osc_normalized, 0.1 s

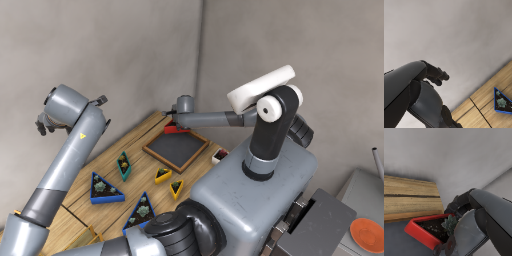R 623 -347 89, -1 0 -100, 80 -60 -1, 54, tips 17 12 123, 27 84 125, 6 80 124, -14 42 56. L 521 198 469, -1 0 -100, -100 0 1, 96, tips 17 13 122, 29 -106 123, 6 -107 125, -18 -107 121. Base. Camera -105 417 1117, 45 -54 -71, -73 -68 6

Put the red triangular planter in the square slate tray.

[0.041, -0.020, -0.009, 0.000, 0.000, 0.000, 0.18, 0.000, 0.000, 0.000, 0.000, 0.000, 0.000, 0.000, 0.000, 0.000, 0.000, 0.000, 0.000, 0.002, 0.001, -0.001, 0.000, 0.000, 0.000, -1.00, 0.000, 0.000, 0.000, 0.000, 0.000, 0.000, 0.000, 0.000, 0.000, 0.000, 0.000, 0.000, 0.000, 0.000, 0.000]
